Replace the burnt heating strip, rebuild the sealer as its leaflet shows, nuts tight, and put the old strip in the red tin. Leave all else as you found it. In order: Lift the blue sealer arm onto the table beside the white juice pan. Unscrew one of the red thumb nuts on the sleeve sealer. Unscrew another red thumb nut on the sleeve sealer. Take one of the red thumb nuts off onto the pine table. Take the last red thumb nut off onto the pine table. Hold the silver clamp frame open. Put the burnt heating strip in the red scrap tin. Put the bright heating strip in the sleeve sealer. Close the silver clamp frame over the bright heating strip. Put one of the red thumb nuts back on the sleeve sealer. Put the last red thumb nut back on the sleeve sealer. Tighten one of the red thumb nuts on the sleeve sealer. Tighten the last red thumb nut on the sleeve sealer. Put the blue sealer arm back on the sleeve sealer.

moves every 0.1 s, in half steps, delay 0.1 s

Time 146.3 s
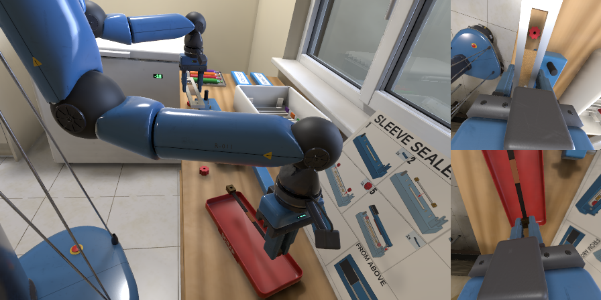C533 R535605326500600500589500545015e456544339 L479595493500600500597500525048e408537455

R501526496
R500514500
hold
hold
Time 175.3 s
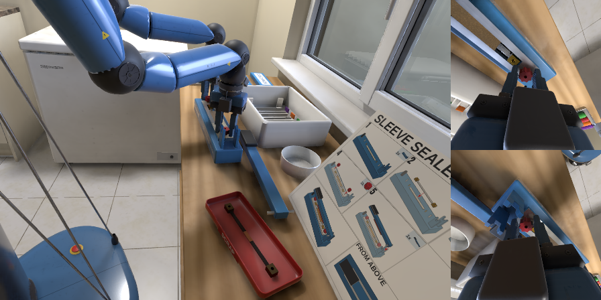C533 R511601428500600500402500522033e455540371 L495601487500600500418500557033e424526457

R500500500500390500500 L500498500500390500500
R500498500500390500500 L500498500500390500500
R498498500500390500500 L500500500500390500500
R498498500500390500500 L500500500500390500500
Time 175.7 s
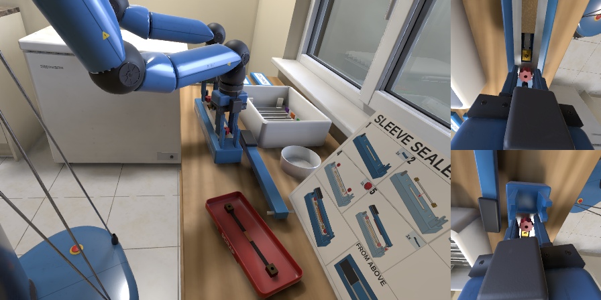C533 R511601428500600500418500442033e455540371 L496601487500600500403500478033e423526457

R500500500500390500500 L500498500500390500500
R500500500500390500500 L500498500500390500500
R500500498500390500500 L499500498500390500500
R500498498500390500500 L499500498500390500500
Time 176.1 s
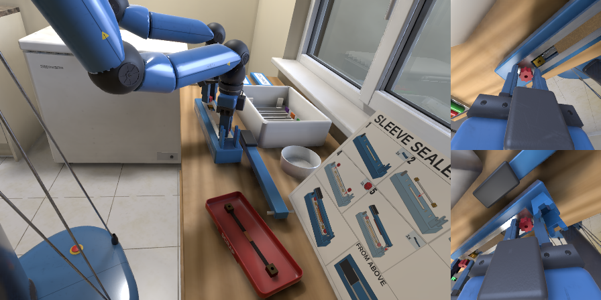C533 R511601428500600500488500401033e455540371 L496601488500600500451500413033e423526457

R498498500500390500500 L500498500500390500500
R498498500500390500500 L500498500500392500500
R500500500498390500500 L500500500500392500500
R500500500498390500500 L500500500500390500500
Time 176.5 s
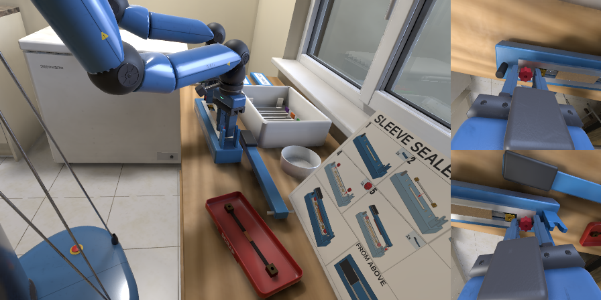C533 R511601428500600501566500425033e454540371 L496601487500600500532500405033e423526457

R500500500500390500500 L500498500500390500500
R500498500500392500500 L498498500500390500500
R500498500500392500500 L498498500500390500500
R500498500500390500500 L500500500500390500500
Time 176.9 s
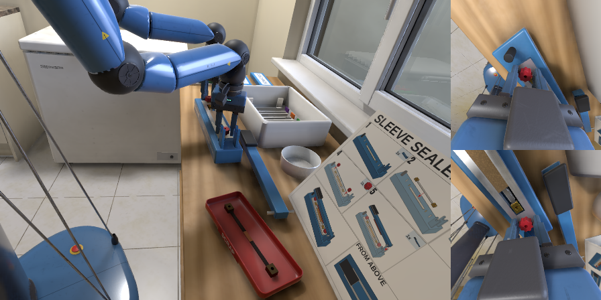C533 R511601428500600500600500498033e455540371 L496601487500600500592500460033e423526457

R500500500500390500500 L500500500500390500500
R500500500500390500500 L500498500500390498500
R500500500500390500500 L500498500500390498500
R500498500500398500500 L500500500500398500500
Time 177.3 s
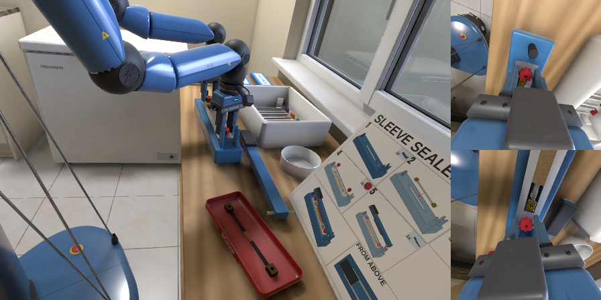C533 R511601428500600500568500573033e455540371 L496601487500600500591500542033e423526457

R500498500500436500500 L500500500500436500500
hold
hold
R498500500500500498467 L498498500500500500467
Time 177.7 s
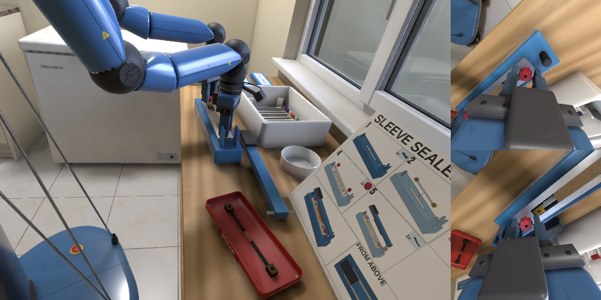C533 R511601428500600500525500597033e455540371 L496601487500600500560500580033e423526457

hold
R500500500500500500500
hold
hold
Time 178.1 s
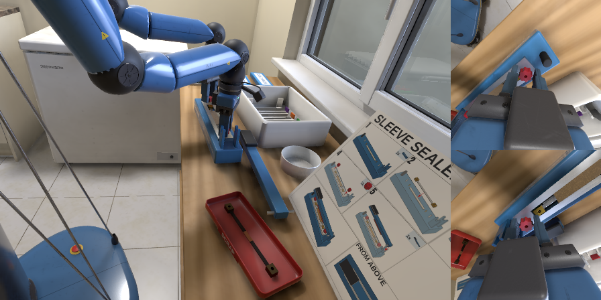C533 R511601428500600500525500597033e455540371 L495601487500600500560500580033e423526457

hold
R500498500500508500500 L500500500500508500500
R500498500500546500500 L500500500500546500500
R500500500500588500500 L500500500500588500500
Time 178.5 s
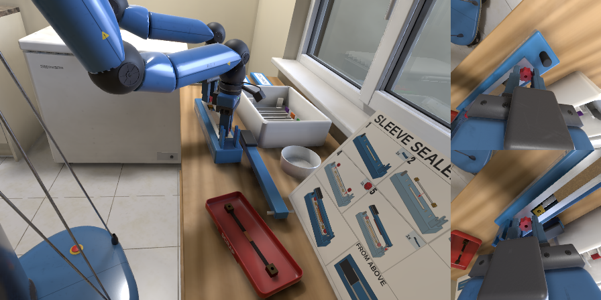C533 R511601428500600500528500596026e455540371 L495601487500600500562500578026e423526457

R500500500500606500500 L500500500500606500500
R500500500500610500500 L500500500500610500500
R500500500500610500500 L500500498500610500500
R500500500500610500500 L500500498500610500500
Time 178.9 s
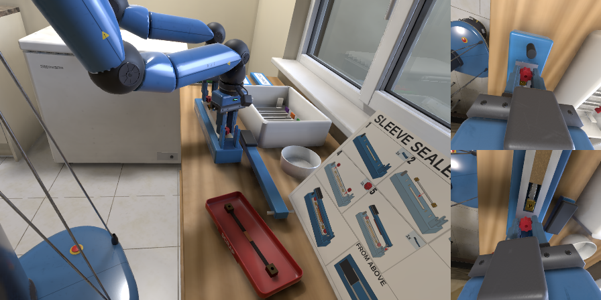C533 R511601428500600500585500553026e455540371 L495601487500600500599500516026e423526457

R500500500502610500500 L500500498500610500500
R500500500502610500500 L498500500500610500500
R500500500500610500500 L498500500500610500500
R500500500500610500500 L498500500500610500500
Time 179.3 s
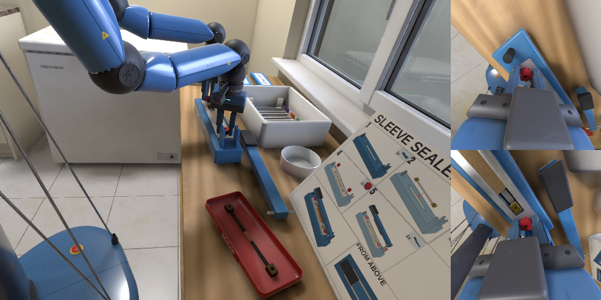C533 R511601428500600500596500472026e455540371 L496601487500600500578500437026e423526457

R500500500500610500500 L498500500500610500500
R500498500500610500500 L498500500500610500500
R500498500500610498500 L498500500500610500500
R500500498500610498500 L498500500500610500500
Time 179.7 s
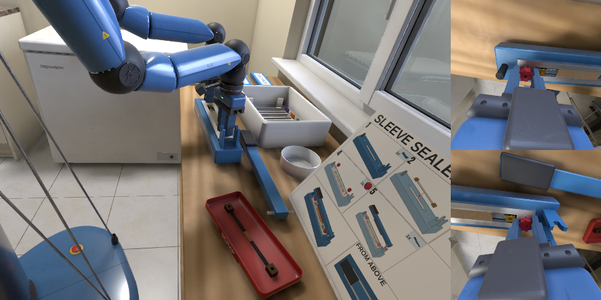C533 R511601428500600500544500410026e455540371 L496601487500600500506500400026e423526457

R500500498500610500500 L498500500500610500500
R500500498500610500500 L498500501500610500500
R500500498500610498500 L498500501500610500500
R500500498500610500500 L498500501500610500500
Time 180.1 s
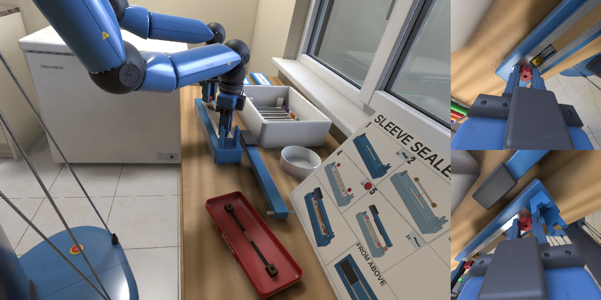C533 R511601428500600500463500407026e455540371 L496601487500600500430500429026e423526457

R500500498500610500500 L500500502500610500500
R500500498500610500500 L500500502500610500500
R500500498500610500500 L500500502500610500500
R500500498500610500500 L500500502502610500500
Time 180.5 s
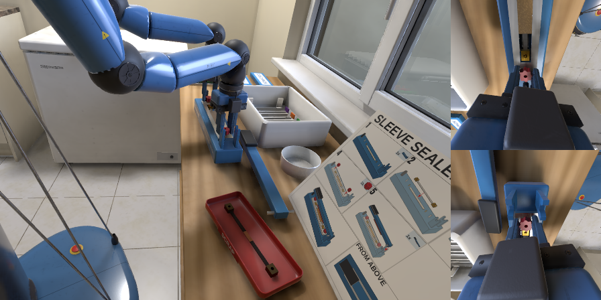C533 R511601428500600500406500465026e455540371 L495601487500600500400500504026e423526457

R500500498500610500500 L500500502502610500500
R500500498500604500500 L500500502500602500500
R500500498500564500500 L500500502500564500500
R500500498500522500500
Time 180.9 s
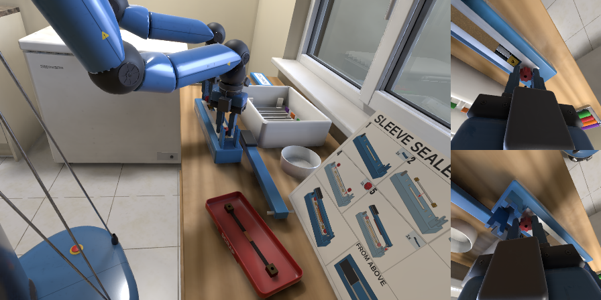C533 R511601428500600500411500545026e455540371 L495601487500600499434500576026e423526457

hold
hold
R500498498500500500510 L500500500500500500510
R500498498500500500507 L500500502500500500507
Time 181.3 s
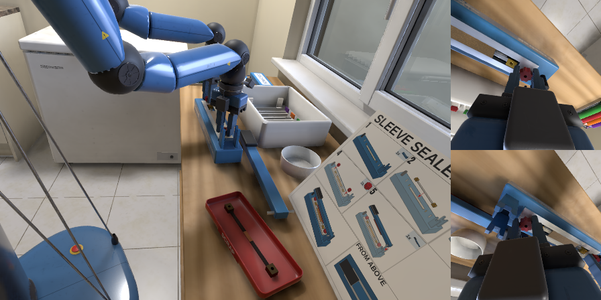C533 R511601428500600500416500554026e455540371 L495601487500600499442500582026e423526457

hold
R500498498500498500500
R498500500500490500500 L500498498500492500500
R498500500500452500500 L500498498500452500500
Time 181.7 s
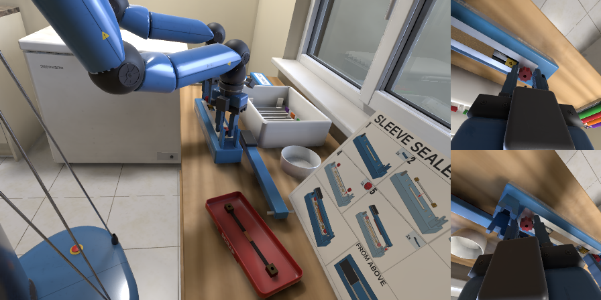C533 R511601428500600500415500553033e455540371 L495601488500600500442500581033e423526457

R498500500500412500500 L500500498500412500500
R500500500500394500500 L500500500500394500500
R500500500500390500500 L500500500500390500500
R500498500500390500500 L500500500500390500500
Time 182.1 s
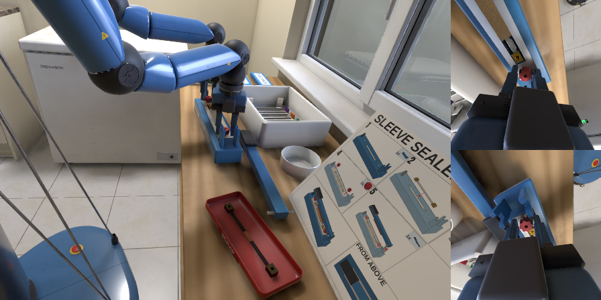C533 R511601428500600500400500491033e455540371 L495601487500600500404500529033e423526457

R500498500500390500500 L500500500500390500500
R500500500500390500500 L500498500500390500500
R500500500500390500500 L500498500500390500500
R498500500500390500500 L500500500500390502500
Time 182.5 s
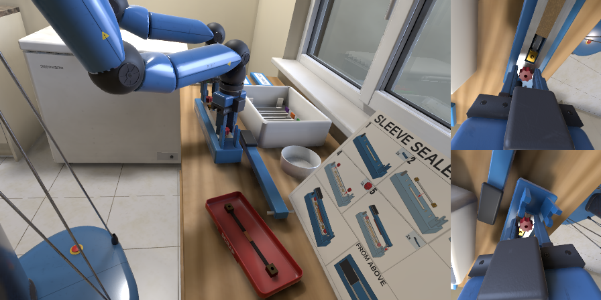C533 R511601428500600500440500420033e455540371 L496601487501600500414500449033e423526457

R498500500500390500500 L500500500500390502500
R500500500500390500500 L500498500500390500500
R500498500500390500500 L498498500500390500500
R500498500500390500500 L498500500500390500500
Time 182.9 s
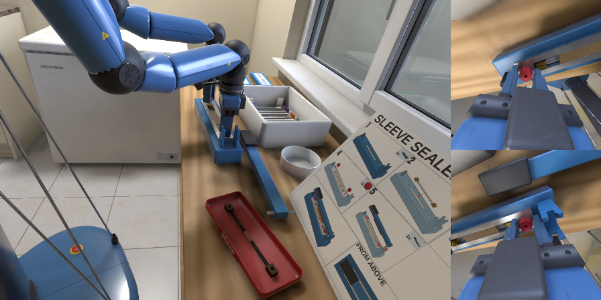C533 R511601428500600500520500402033e455540371 L496601487500600500481500402033e423526457

R500500500500390500500 L500500500500390500500
R500500500500390498500 L500500498500390500500
R500500500500390498500 L500498498500390500500
R498500500498390500500 L498498500500390500500
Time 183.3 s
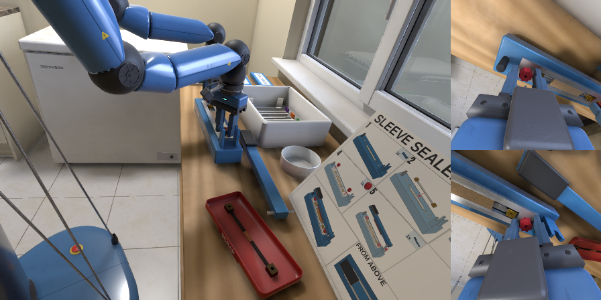C533 R511601428500600501586500449033e455540371 L496601487500600500560500420033e423526457

R498498500498392500500 L500500500500392500500
R500498500500390500500 L500500500500390500500
R500500500500390500500 L500498500500390500500
R500500500500390500500 L500500500500390500500
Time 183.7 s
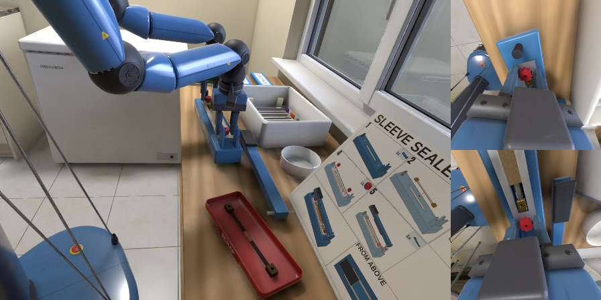C533 R511601428500600500596500530033e455540371 L496601487500600500600500491033e424526457

R500500500500390500500 L500500500500390500500
R500498498500390500500 L498500500500390500500
R500498498500398500500 L498498500500398500500
R498500500500436500500 L500498500500436500500
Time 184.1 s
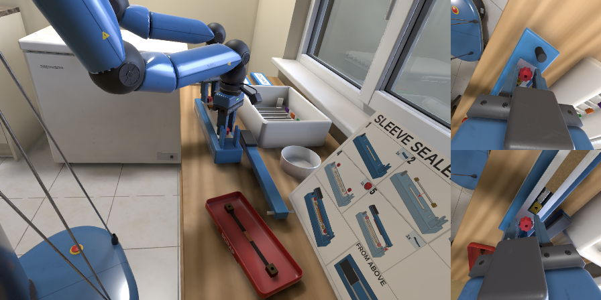C533 R511601428500600500543500590033e455540371 L495601487500600500574500567033e424526457

hold
L500500500
R500500500500500500467 L500500500500500498467
hold
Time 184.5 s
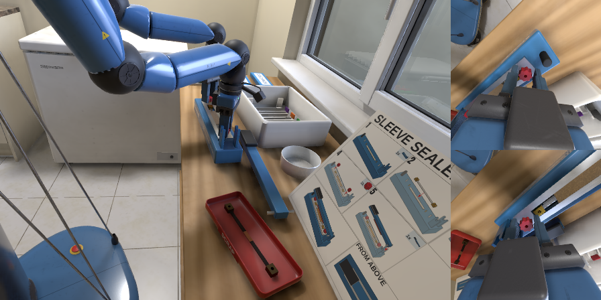C533 R511601428500600500525500597033e455540371 L496601487500600500560500580033e424525457

R500498500
hold
hold
hold
R500498500500508500500 L500500500500508500500
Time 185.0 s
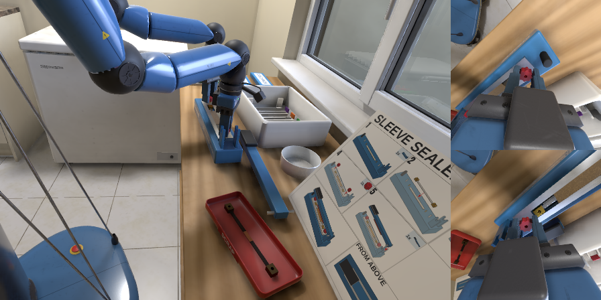C533 R511601428500600500525500597027e455540371 L495601487500600500560500580027e423526457

R500498500500548500500 L500500500500546500500
R500498500500588500500 L500500500500588500500
R500498500500606500500 L500500500500606500500
R500498500500610500500 L500500500500610500500
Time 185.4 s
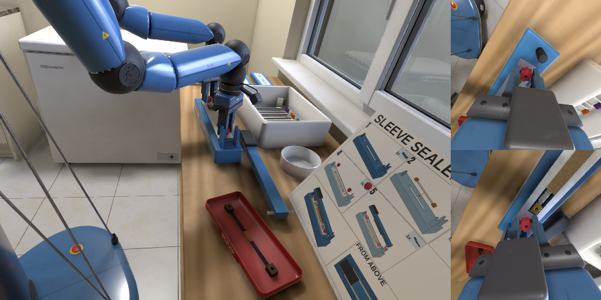C533 R511601428500600500557500582027e455540371 L495601487500600500584500555027e423526457

R500498500500610500500 L500500500500610500500
R500498500500610500500 L500500500500610500500
R500498500500610500500 L500500500500610500500
R500498498500610500500 L500500500500610500500
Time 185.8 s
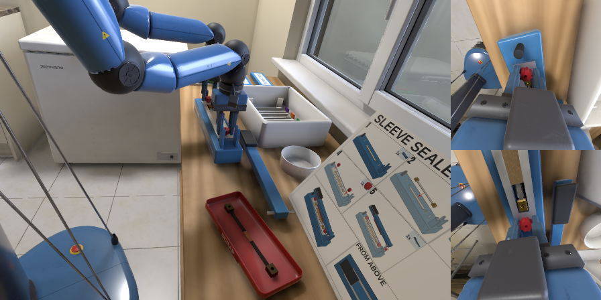C533 R511601428500600500599500514027e455540371 L495601487500600500597500475027e423526457

R500498498500610500500 L500500500500610500500
R500498500500610500500 L500500500500610500500
R500498500500610500500 L500500500500610498500
R500498500500610500500 L500500500500610498500
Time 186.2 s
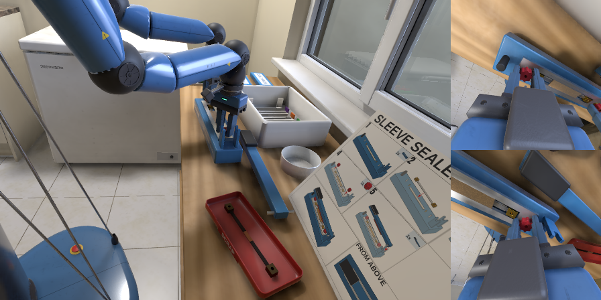C533 R511601428500600500576500436027e455540371 L496601487500600500546500411027e424525457

R500498500500610500500 L500500500500610500500
R500498498500610500500 L500500500500610500500
R500498498500610500500 L500500500500610500500
R500498500500610500500 L500500500500610500500
